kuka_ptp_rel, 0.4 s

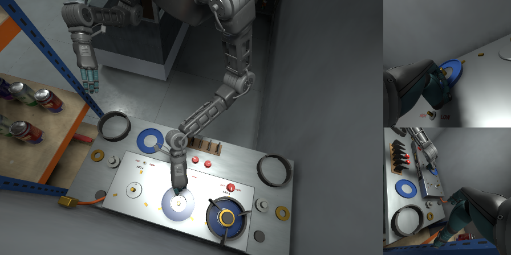R joints -1 10 -21 130 27 -77 -47, 432 -48 294, 41 2 -91, 30 94 15, 96, tips 15 -12 123, 21 106 124, 4 106 125, -13 107 122. L joints -14 18 1 98 -32 -59 74, 450 465 78, 18 22 -96, -57 -77 -29, 0, tips 17 -39 106, 19 -52 108, 6 -45 62, -10 -43 55. Torso joints 532. Base. Camera 500 552 917, -31 -27 -91, -72 70 4

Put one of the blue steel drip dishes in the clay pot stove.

L: PTP_REL {A1 0.66, A2 0.29, A3 0.20, A4 -0.91, A5 1.38, A6 0.13, A7 -0.75}
